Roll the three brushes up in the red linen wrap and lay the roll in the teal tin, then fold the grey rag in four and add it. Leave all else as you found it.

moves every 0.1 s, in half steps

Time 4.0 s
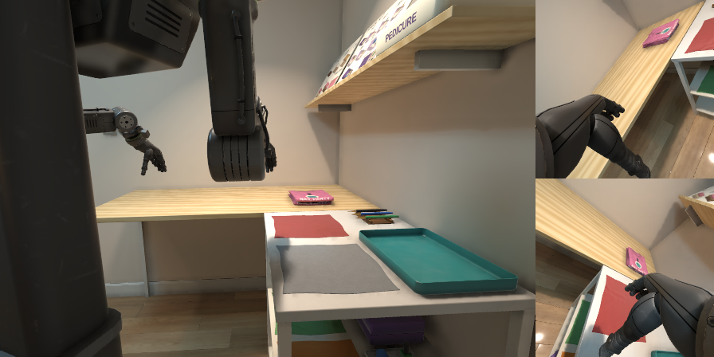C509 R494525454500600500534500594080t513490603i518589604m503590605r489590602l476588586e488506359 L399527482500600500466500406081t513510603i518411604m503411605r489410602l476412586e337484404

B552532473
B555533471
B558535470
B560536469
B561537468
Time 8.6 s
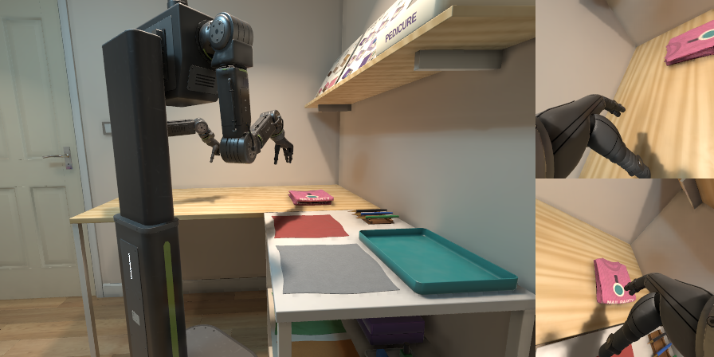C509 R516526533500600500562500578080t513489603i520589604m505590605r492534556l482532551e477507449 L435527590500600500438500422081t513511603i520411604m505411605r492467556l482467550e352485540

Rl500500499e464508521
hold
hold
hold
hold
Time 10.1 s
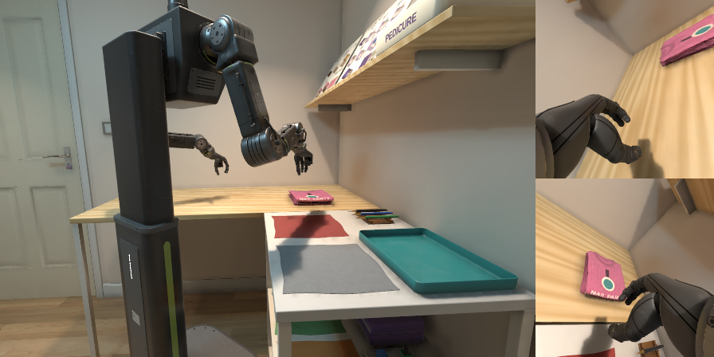C509 R538537522506599511547488587035t513515605i520560606m505564605r492534556l482532550e496506429 L439545594510599509430513430037t513486605i520436606m505436605r492467556l482467550e354490536

R615554436518474493500t500509500i500494500m500495500 L510570513512512487500t500497500m500504500
R618554435520474491500t500503500m500495500 L507556510510510490500i500503500
R618552435521476493500t500503500 L504536504t501488498i500507499m500507499r500499498l500500499
R618552435521476493500t500507499i500495499m500494499r500500499e597432460 Lt500498500i500501500m500501500r500499500l500501500
R615550436520478494500t500502500i500500499m500499500e587438481 L500506500i500499500m500499500l500500501
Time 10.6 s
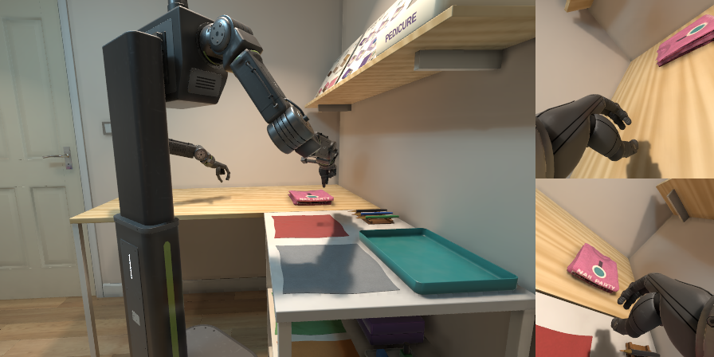C509 R561548511507597525529474592019t513524604i520555605m505555605r492534555l482532550e515495416 L440554596516598514427521435026t513480604i520441605m505441605r492466555l482467550e357492536

R611546437517482494500i500501500e560462507 Lr500500501l500500501
R594536449514486494500
R567524465513490496500 Li500499500
R535512481t500499500r500500501
R515504490
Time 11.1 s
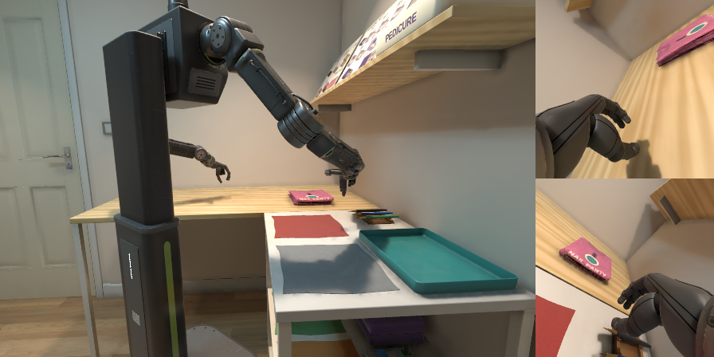C509 R576554503507594533521466592022t513522605i520557605m505557605r492534555l482532550e521492419 L440554596516598514427521435032t513483605i520439605m505438605r492466555l482467550e358492536

hold
hold
R499500499
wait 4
R497498497 L497498497
hold
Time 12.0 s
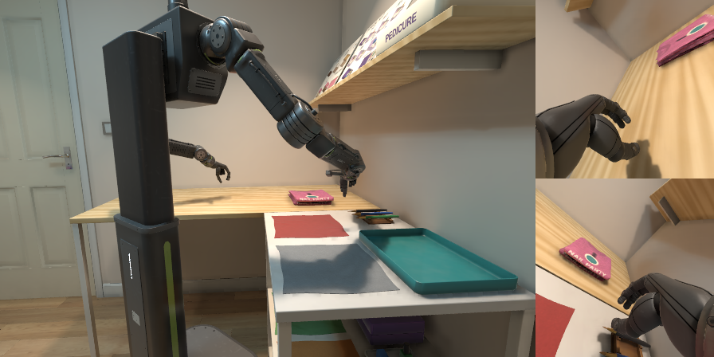C509 R576554503507594534520466592022t513522605i520557605m505557605r492534556l482532550e521492420 L440554596516598514427521435032t513483605i520438605m505438605r492466555l482467550e358492536

hold
L499498499
hold
R497498500
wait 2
R499496499 L499498499
Re506502494 Le497506503
hold
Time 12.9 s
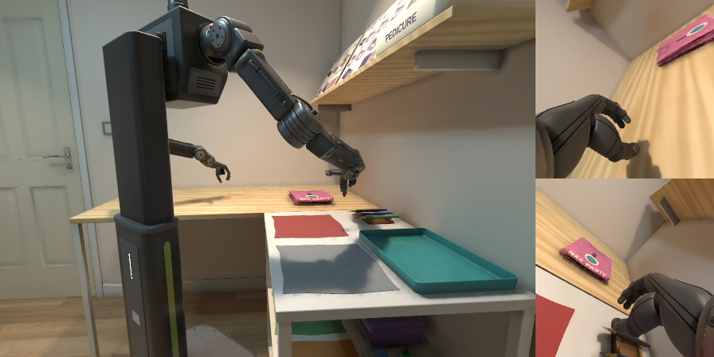C509 R576554502507594534520466592022t513522605i520557605m505557605r492534556l482532550e521492419 L440554596516598514427521435032t513483605i520438605m505438605r492466555l482467550e357492536

Re508508489 L499498499e493514504
Re510512484 Le492516503
Re511514483 Le490522504
Re512516481 Le489524506
Re514518480 Le487526507
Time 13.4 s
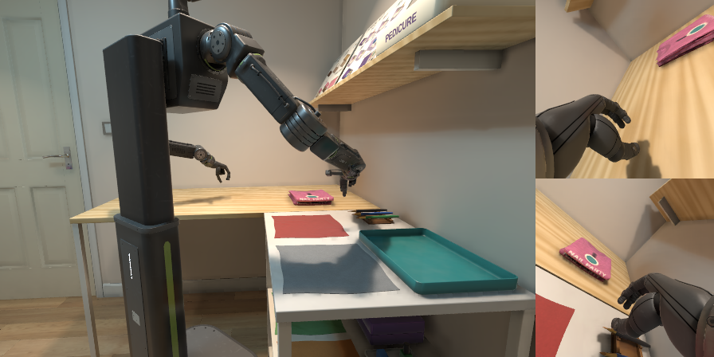C509 R576554503507594534520466592022t513522605i520557605m505557605r492534556l482532550e523494416 L440554596516598514427521435032t513483605i520438605m505438605r492466555l482467550e356496536

Re515518478 Le486528509
Re517520477 Le486530509
Re518522476 Le485532510
Re518522476 Le485534513
R499496499e519524477 Le485536513
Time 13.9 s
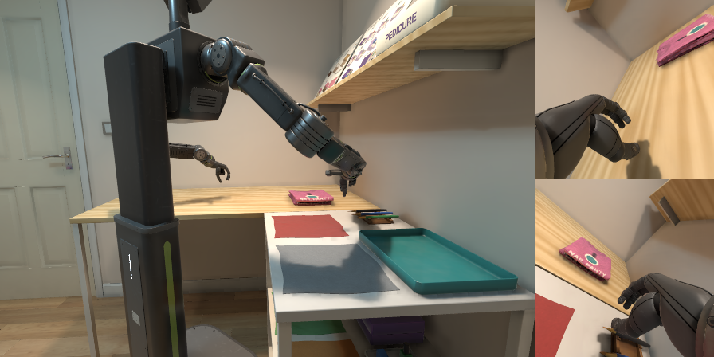C509 R576554502507594533520466592022t513522605i520557605m505557605r492534556l482532550e526498411 L440554596516598514427521435032t513483605i520438605m505438605r492466555l482467550e353502538

Re519524477 Le486536514
Re518524478 Le486536514
Re518524481 Le488536516
Re518524481 Le488536516
Re517524483 L499498499e488536516
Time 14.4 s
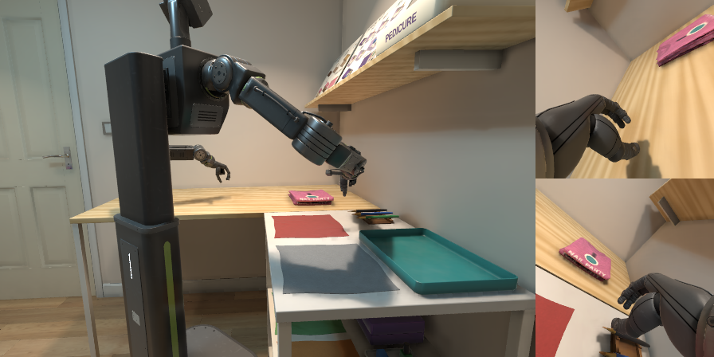C509 R576554502507594533520466592022t513522605i520557605m505557605r492534556l482532550e530503407 L440554596516598514427521435032t513483605i520438605m505438605r492466555l482467550e350509541

Re518524484 Le489536517
Re517524486 Le489536517
Re515524487 Le490536519
Re515524487 Le490534519
Re514526488 Le493534519
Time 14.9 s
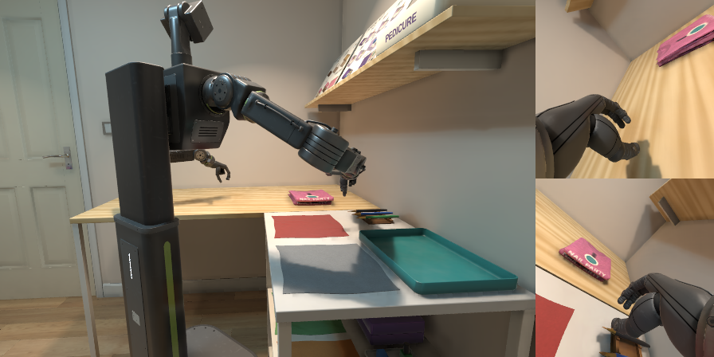C509 R576554502507594533520466592022t513522605i520557605m505557605r492534556l482532550e533507403 L440554596516598514427521435032t513483605i520438605m505438605r492466555l482467550e348516544

R497500500e513526490 Le493534519
Re513526490 L499500499e493534519
Re513526490 Le495534520
Re513526490 Le495534520
R499500499e511526491 Le496534521
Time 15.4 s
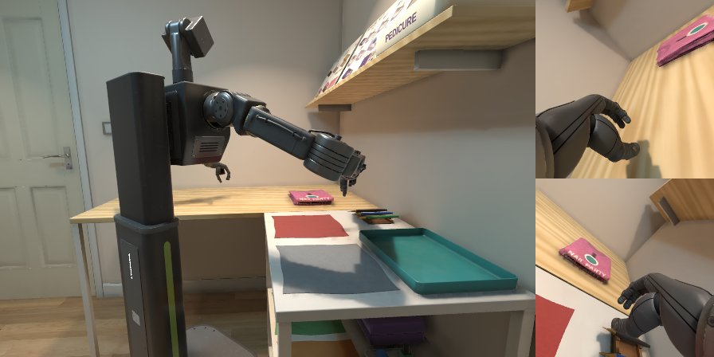C509 R576554503507594534520466592022t513522605i520557605m505557605r492534556l482532550e536512401 L440554596516598514427521435032t513483605i520438605m505438605r492466555l482467550e346522547

Re510524493 L499500499e497530517
Re508520494 Le499526516
Re507518496 Le499522513
Re506516497 Le500520511
hold
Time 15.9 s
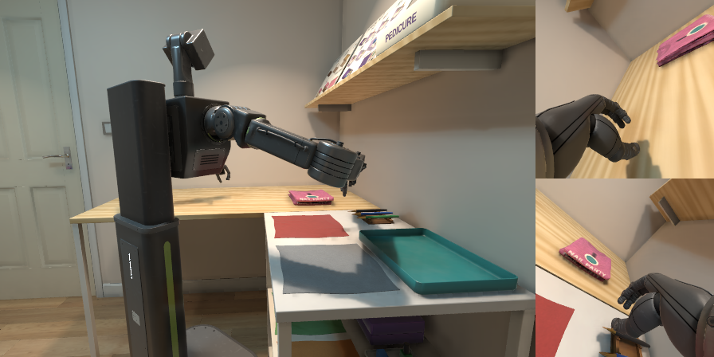C509 R576554502507594533520466592022t513522605i520557605m505557605r492534556l482532550e537516400 L440554596516598514427521435032t513483605i520438605m505438605r492466555l482467550e346528550

R499500499e504512499 L499500499e500512506
Re503508500 Le500510506
hold
hold
hold
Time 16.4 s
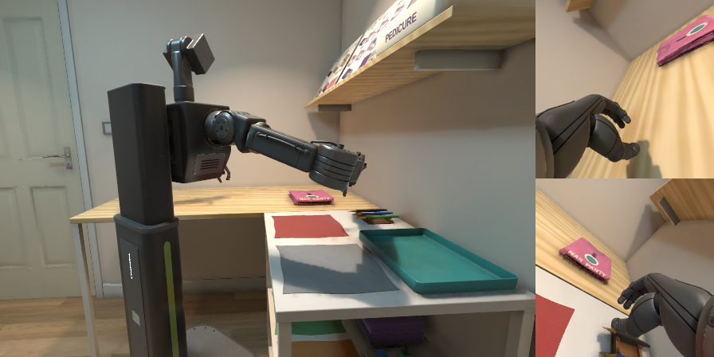C509 R576554502507594534520466592022t513522605i520557605m505557605r492534556l482532550e538517399 L440554596516598514427521435032t513483605i520438605m505438605r492466555l482467550e346529551

hold
R510506493496496501500
R525514485490494502500
R550526474482488502500
R570536465475482503500
R588544457469478503500
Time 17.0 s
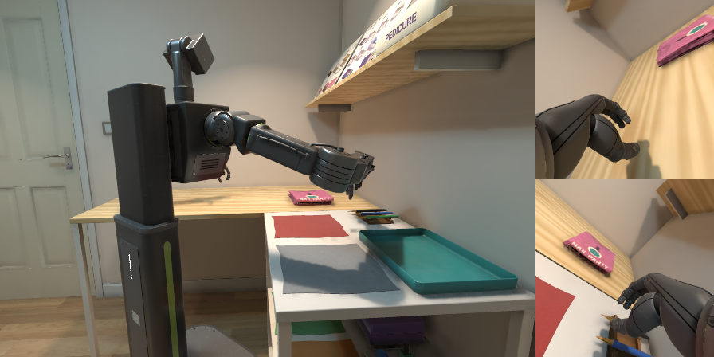C509 R583558499505596526516473595022t513522605i520557605m505557605r492534556l482532550e539519403 L440554596516598514427521435032t513483605i520438605m505438605r492466555l482467550e346529551

R595548453466474503500
R594548454466474503500
R585546457468476502500
R569536466473480499500
R549526475479486499500
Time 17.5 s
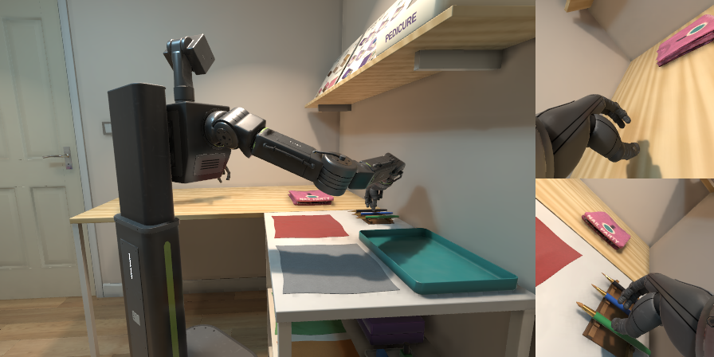C509 R601567490499600506500494600022t513522605i520557605m505557605r492534556l482532550e544524420 L440554596516598514427521435032t513483605i520438605m505438605r492466555l482467550e346529551

R528514482
R513506490493496499500
hold
hold
hold
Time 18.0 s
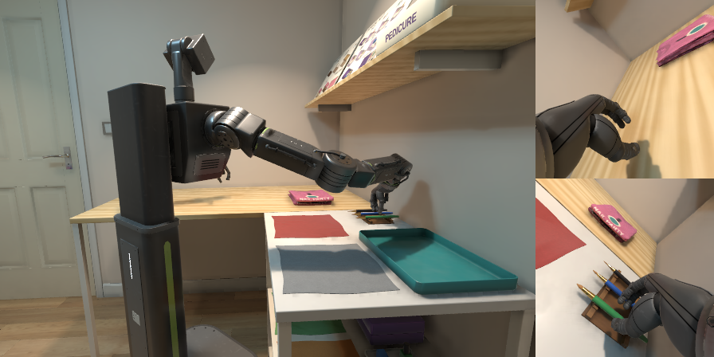C509 R604569488500600500496500600022t513522605i520557605m505557605r492534556l482532550e546523425 L440554596516598514427521435032t513483605i520438605m505438605r492466555l482467550e346529551

hold
R496506504
R495516509
R493526510
R495530509
R494530506
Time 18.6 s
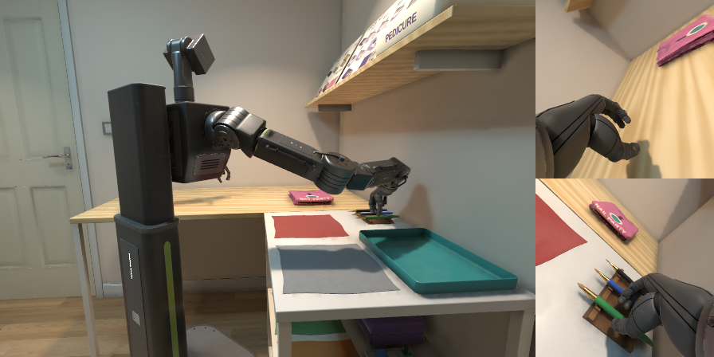C509 R604573490500600500496500600022t513522605i520557605m505557605r492534556l482532550e545525427 L440554596516598514427521435032t513483605i520438605m505438605r492466555l482467550e346529551

R496526501
R497516500
R499508499
hold
hold
hold
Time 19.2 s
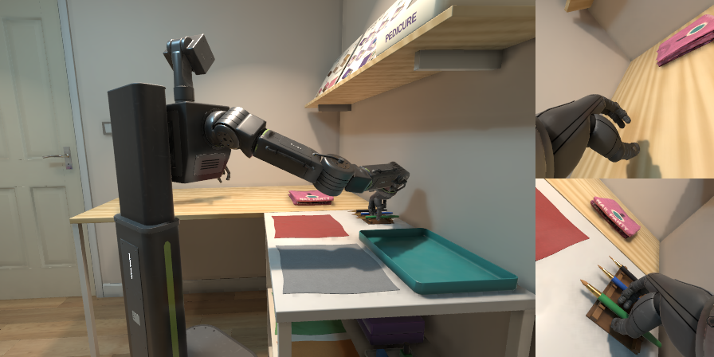C509 R604576490500600500496500600022t513522605i520557605m505557605r492534556l482532550e545526428 L440554596516598514427521435032t513483605i520438605m505438605r492466555l482467550e346529551

Rt500503500i500497500m500497500
Rt500505500i500495500m500495500
Rt500505500i500494500m500495500
Rt500505500i500494500m500494500
Rt500505500i500494500m500494500
Rt500505500i500494500m500494500
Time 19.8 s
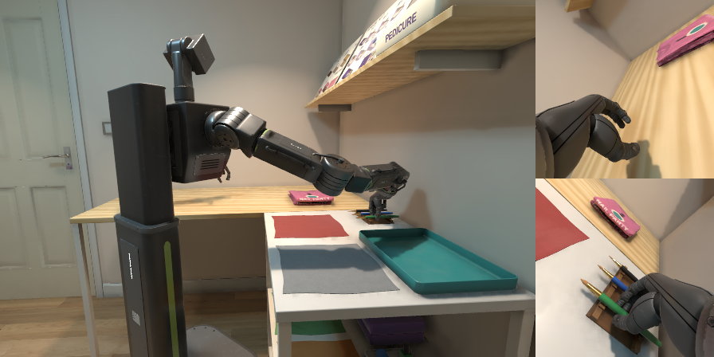C509 R604576490500600500496500600009t513528605i520550606m505550606r492534556l482532550e545526428 L440554596516598514427521435032t513483605i520438605m505438605r492466555l482467550e346529551

Rt500499500m500499500
Rt500506498i499497499m500497498r500500499
Rt501512496i499496498m499495497r500500497l500500498
Rt502517494i499495497m499494497l501500498
R499496499
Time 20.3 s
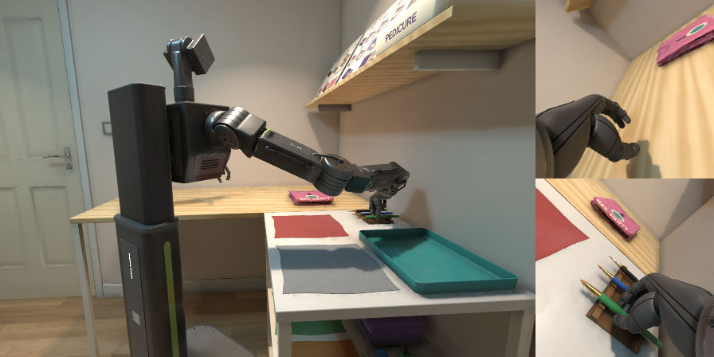C509 R604576490500600500496500600007t513528605i520548606m505548605r492534554l482532549e545526428 L440554596516598514427521435032t513483605i520438605m505438605r492466555l482467550e346529551

R497482500i499493497m500493497r500500498l501500498
R496466499500502500500r500500498
R477454498497516500500r500500498l500500498
R456452497494532500500
R429466496492548500500r500500498l500500498
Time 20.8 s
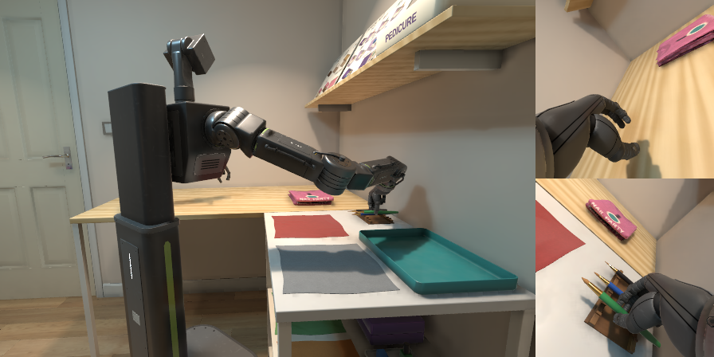C509 R602571490500600498503502600006t513529604i520548605m506548605r492534551l483532546e545524422 L440554596516598514427521435032t513483605i520438605m505438605r492466555l482467550e346529551

R411480497493560502500
R400492498493566502500
R395496499493570504500r500501498l500501499
R392498499494570506500
R394498501496572507500
